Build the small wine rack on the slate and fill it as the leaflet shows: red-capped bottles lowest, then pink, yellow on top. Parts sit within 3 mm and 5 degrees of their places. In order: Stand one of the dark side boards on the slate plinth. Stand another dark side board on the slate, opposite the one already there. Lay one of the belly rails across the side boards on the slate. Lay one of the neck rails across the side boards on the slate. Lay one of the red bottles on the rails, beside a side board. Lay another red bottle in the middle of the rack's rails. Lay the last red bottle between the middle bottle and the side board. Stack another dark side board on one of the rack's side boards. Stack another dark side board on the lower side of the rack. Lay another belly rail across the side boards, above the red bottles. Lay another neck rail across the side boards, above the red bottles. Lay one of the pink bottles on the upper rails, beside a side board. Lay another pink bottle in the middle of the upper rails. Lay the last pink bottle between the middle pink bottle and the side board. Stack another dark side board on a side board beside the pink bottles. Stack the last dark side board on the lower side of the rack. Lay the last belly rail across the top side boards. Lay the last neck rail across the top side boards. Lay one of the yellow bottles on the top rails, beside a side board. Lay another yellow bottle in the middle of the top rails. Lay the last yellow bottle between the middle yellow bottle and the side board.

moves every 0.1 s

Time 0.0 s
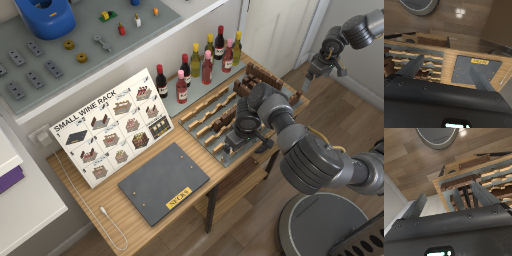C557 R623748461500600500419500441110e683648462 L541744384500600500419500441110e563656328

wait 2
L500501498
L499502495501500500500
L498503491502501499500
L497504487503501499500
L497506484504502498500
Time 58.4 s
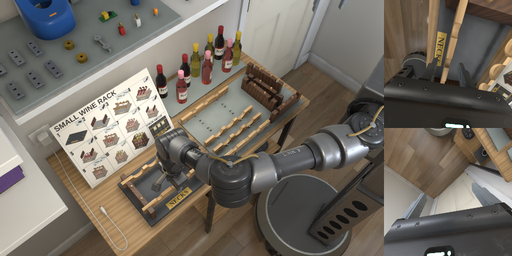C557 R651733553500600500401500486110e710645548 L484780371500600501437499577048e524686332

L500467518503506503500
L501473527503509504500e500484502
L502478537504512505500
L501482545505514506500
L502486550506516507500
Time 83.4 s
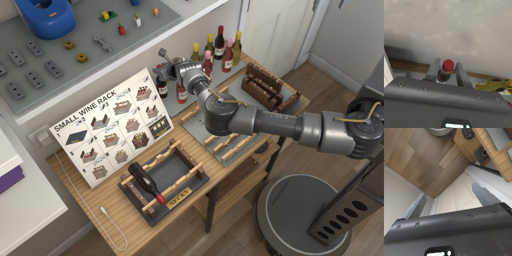C557 R651733553500600500401500486110e710645548 L467757491448559562576500564038e522699390

hold
hold
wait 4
L501497499
L501493498
L502484497501500501500
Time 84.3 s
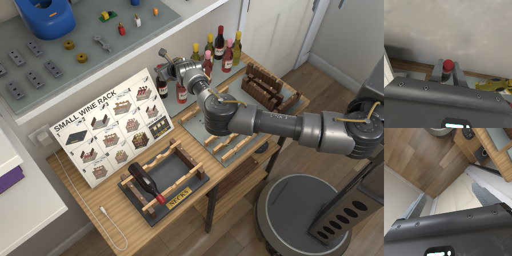C557 R651733553500600500401500486110e710645548 L467756491448559562576500564024e522699390

L504475495502500502500
L508465489503500502500
L512458483504500503500
L514452477505500504500
L516451473506500505500e494477459
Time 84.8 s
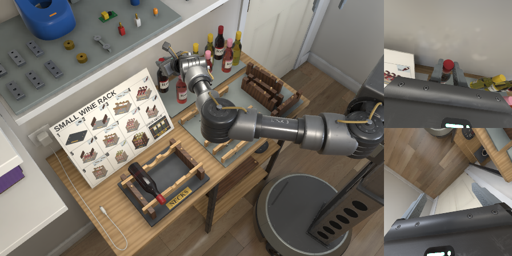C557 R651733553500600499401500486110e710645548 L472739485446554564576500565024e519691378

L516449470506500506500e497478457
L517449469506500506500e500480457
L516450468507500506500
L514453468507500506500
L513460466507500506500
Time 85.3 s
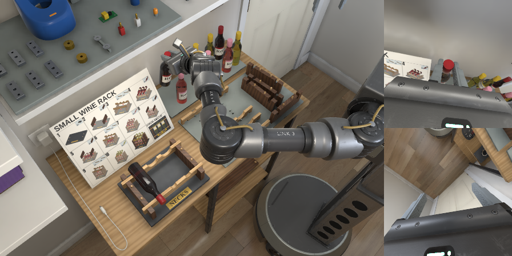C557 R651733553500600499401500486110e710645548 L479715469441541569576500565024e519682356

L513468463507500506500
L512482458508501507500
L511495454509501508500
L510510451509500508500
L508518449509500507500
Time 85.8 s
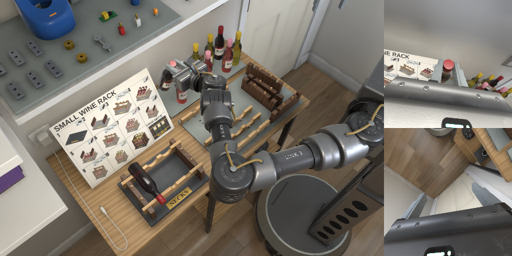C557 R651733553500600499401500486110e710645548 L484709447437524574576500565024e525687330

L506524449508500507500
L504526450508500508500
L502527450508500508500
L500526451508500508500
L497526451508499507500
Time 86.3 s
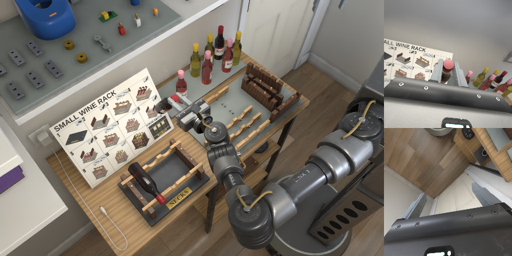C557 R651733553500600500401500486110e710645548 L485722422436506577577500564024e537698308

L496526453508499507500
L493524455506499506500
L490522458504500504500
L485521458503500502500
L483522459e503500497
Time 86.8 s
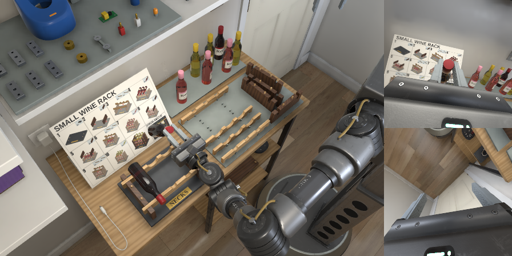C557 R651733553500600500401500486110e710645548 L480735399436494577577500564024e543700302

L483524462501499501500
L483525467
L487525476
L492521485
L496515492
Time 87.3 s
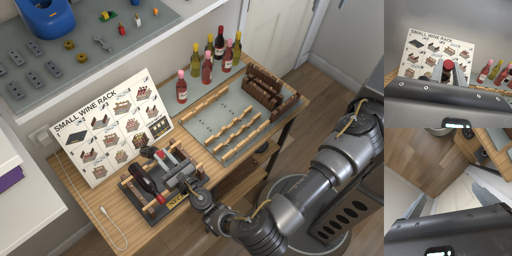C557 R651733553500600500401500486110e710645548 L472748384436494576577500564024e542704303

L499508497
L500502499
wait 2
L501498501501500501500
hold
L501499500
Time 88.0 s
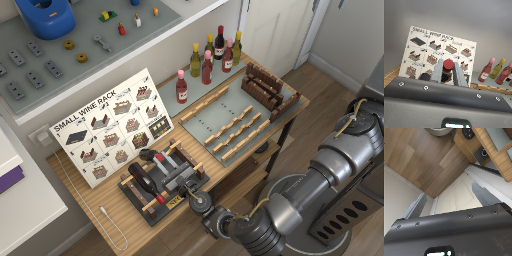C557 R651733553500600500401500486110e710645548 L472750384436494576576500565024e541705305

L502500499
L503502497
L505504495500500500500
L508507492498500499500
L510509489496500497500
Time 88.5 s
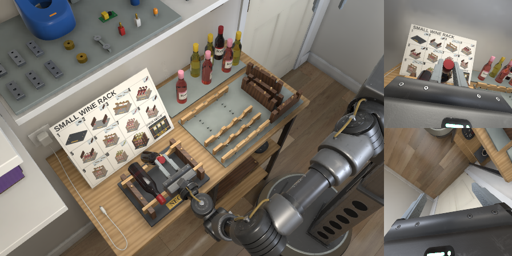C557 R651733553500600500401500486110e710645548 L473752382436495576576500565024e542705304

L512513487494500495500
L515519484490500491500
L516523483488500489500
L515522483488500489500
L514525484488500489500
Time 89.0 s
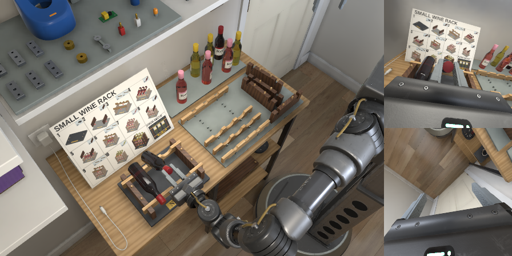C557 R651733553500600500401500486110e710645548 L479760375436512576576500565024e546700298

L513527485487500489500
L512528487488500489500
L511528488488500489500
L509527490489500490500
L507525492489501491500
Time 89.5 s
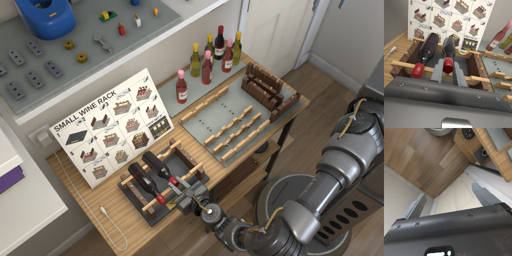C557 R651733553500600500401500486110e710645548 L484773369439536571576500565023e549696295

L505522494491500492500
L504516495493500493500
L503511497495500495500
L502507498496500496500
L501505499
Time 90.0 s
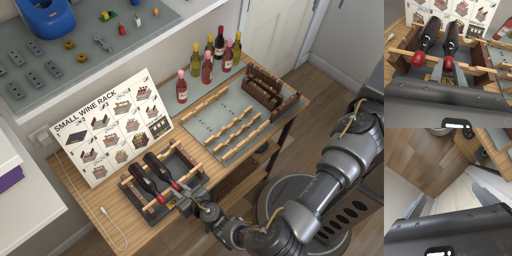C557 R651733553500600500401500486110e710645548 L486780367443547567576500565024e549695295

hold
hold
hold
L500502499498500498512
hold
hold
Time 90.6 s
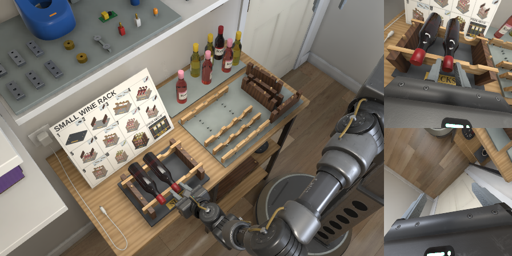C557 R651733553500600500401500486110e710645548 L486781367444549566576500565036e549695295

hold
hold
hold
L501497501500500500512
L501493500
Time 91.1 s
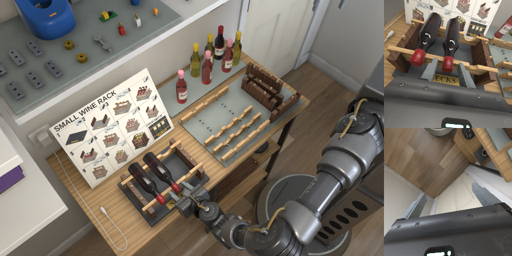C557 R651733553500600500401500486110e710645548 L486781367444550566576500565048e549695294

L501486501
L501480503500501500500
L502474508
L503472515499502500500
L506474526499503500500
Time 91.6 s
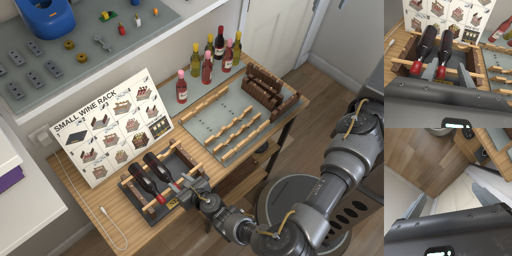C557 R651733553500600500401500486110e710645548 L487769371445550567577501564048e553690291

L509479537499505499500
L511485546498506499500
L512488552498506499500
L513490556498506499500
L513490556499507499500
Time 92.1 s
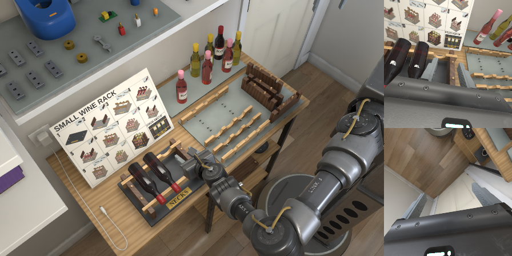C557 R651733553500600500401500486110e710645548 L494762396452553570583501556048e548692295

L514490557499507499500
L514490557498507499500e473511529
L514490556498507500500e472508533
L514489556499507500500
L514490556499507499500
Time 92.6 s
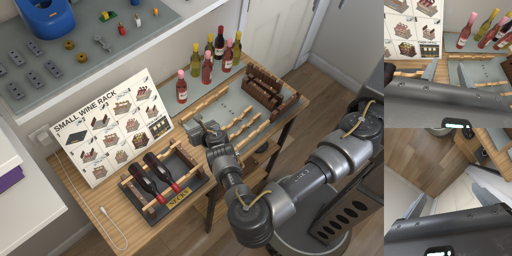C557 R651733553500600500401500486110e710645548 L501758421461555574589502546048e536698310

L513490555499507499500
L513489556499507499500
L514490556498506499500
L514490557499506500500e478499551
L514490556499507500500
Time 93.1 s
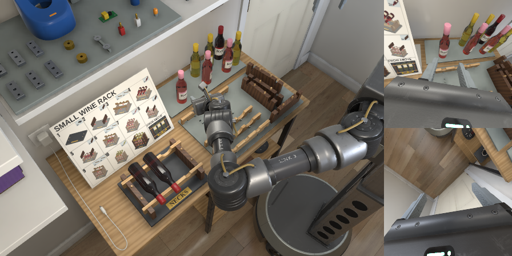C557 R651733553500600500401500486110e710645548 L508753450470557577594502535048e524700334

L515490556499507500500
L515489556499507499500
L514489556499507499500
L513490555499507500500
L514490555499507500500e497493555
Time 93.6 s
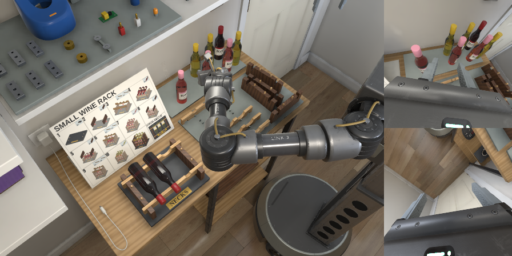C557 R651733553500600500401500486110e710645548 L517747481481558579598501522048e519699361

L514490555500506500500e500493554
L514490555500507500500e503493553
L514492555500507500500e506495552
L514493555500507500500
L514496556500507500500
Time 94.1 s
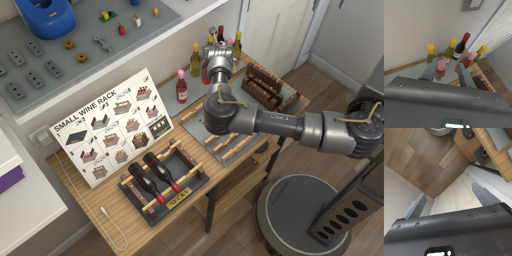C557 R651733553500600500401500486110e710645548 L525743509492559580600501510048e522695388

L514498557500507500500
L514499556500506500500
L514499555500506500500
L514499555500507500500
L512502550501506500500
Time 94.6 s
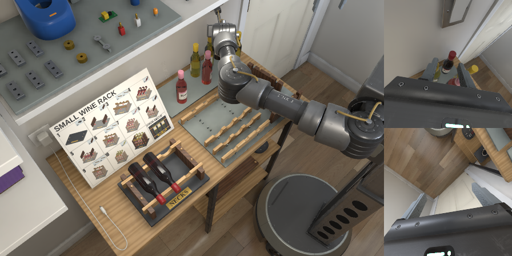C557 R651733553500600500401500486110e710645548 L533743537502559580600500497048e534695416

L511505545501505500500
L508508534501504500500
L506508524500503500500
L502508514
L501505507
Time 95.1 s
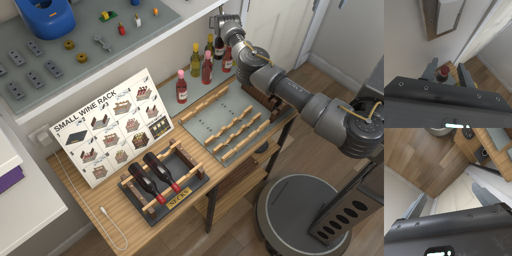C557 R652733553500600500401500486110e710645548 L537746551507559580600500492048e550696435

L500502502
hold
hold
hold
L499502500501500500490
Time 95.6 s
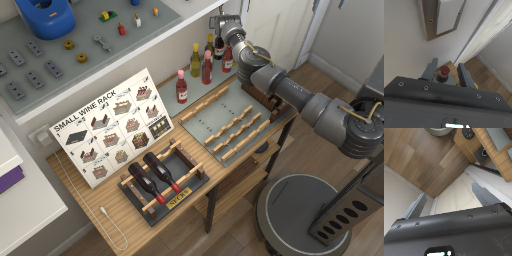C557 R651733553500600500401500486110e710645548 L537747551506559580600500492048e551696436

L499505500
L499511500
L499516500500501500500
L499519500
L500518500
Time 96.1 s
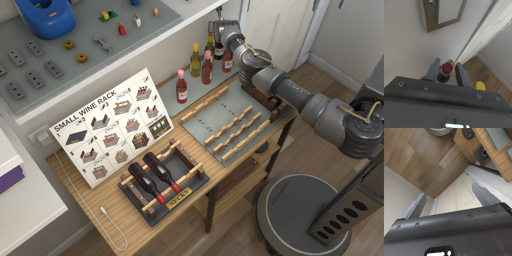C557 R651733553500600500401500486110e710645548 L536754552507559581600500491038e553700437

L500514500
L500507500
L500503500
hold
hold
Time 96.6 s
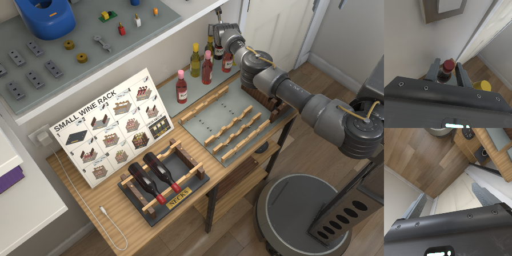C557 R651733553500600500401500486110e710645548 L536757552507558581600500491038e555703438

L500500499500500500462
hold
hold
L500500500
hold
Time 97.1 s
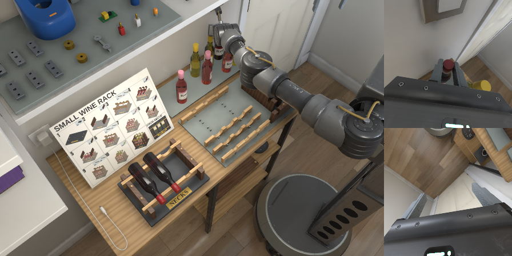C557 R651733553500600500401500486110e710645548 L536757552507558581600500491024e554703437

hold
L500497500
L500493500
L500485500
L500477499
